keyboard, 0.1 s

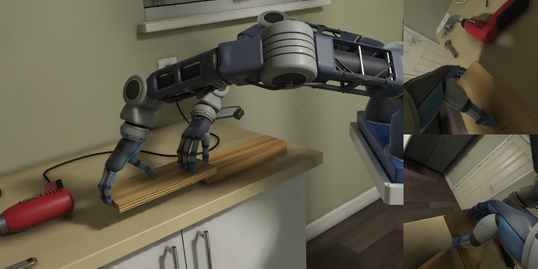R -49 381 899, -11 96 -25, -41 -27 -87, 63, tips 13 0 104, 18 75 106, 3 75 105, -10 77 102. L -208 386 818, 15 98 10, 80 -18 57, 81, tips 13 19 99, 17 -99 99, 3 -99 100, -11 -98 98. Camera 461, -3 32 95, 99 10 0

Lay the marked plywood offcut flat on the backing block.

R> d16 r1 w15 x16 thumb 0 1 0 L> d15 w16 index 1 1 1 middle 0 1 0
